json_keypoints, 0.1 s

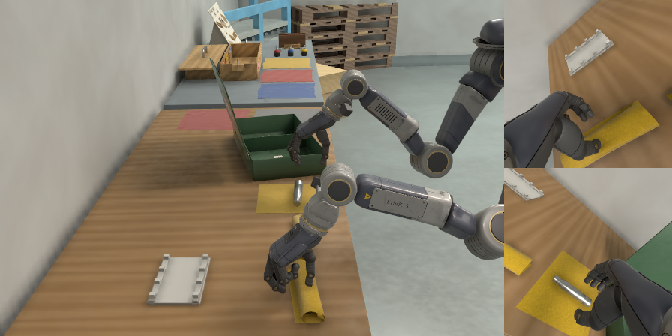R 574 -116 952, 0 0 -100, 100 0 0, 50, tips 15 14 124, 21 79 126, 4 79 125, -12 80 122, -28 81 109. L 621 353 875, -14 -2 -99, -98 -10 14, 39, tips 15 -18 125, 24 -72 126, 6 -72 125, -10 -40 66, -22 -39 60. Base. Camera 621 1350 1542, 7 -92 -38, -100 -6 -4
{"right": {"points": [574.8, -116.5, 1072.0, 539.3, -116.3, 952.2, 609.2, -116.4, 951.9], "thumb": [15.3, 14.5, 124.3], "index": [21.2, 79.3, 125.8], "middle": [3.9, 79.3, 125.4], "ring": [-12.1, 79.5, 121.7], "little": [-27.8, 81.4, 109.4]}, "left": {"points": [638.5, 355.0, 993.9, 592.4, 350.1, 879.3, 650.5, 355.9, 870.9], "thumb": [14.6, -18.1, 124.7], "index": [23.7, -72.1, 125.7], "middle": [6.3, -72.1, 125.0], "ring": [-9.8, -40.2, 66.0], "little": [-21.5, -38.8, 59.5]}, "base": [0.0, 0.0, 0.000]}

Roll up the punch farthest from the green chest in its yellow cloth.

{"right": {"points": [575.4, -116.2, 1071.8, 539.8, -116.0, 952.0, 609.8, -116.1, 951.6], "thumb": [15.4, 14.8, 124.3], "index": [21.1, 79.4, 125.7], "middle": [4.0, 78.9, 125.4], "ring": [-12.1, 79.7, 121.7], "little": [-26.9, 81.4, 109.2]}, "left": {"points": [640.9, 356.0, 991.5, 598.1, 351.3, 876.3, 650.4, 356.6, 868.9], "thumb": [14.8, -23.3, 124.1], "index": [23.6, -72.7, 125.8], "middle": [6.3, -72.4, 125.0], "ring": [-9.8, -40.3, 66.2], "little": [-21.3, -38.8, 59.5]}, "base": [0.1, 0.0, 0.000]}
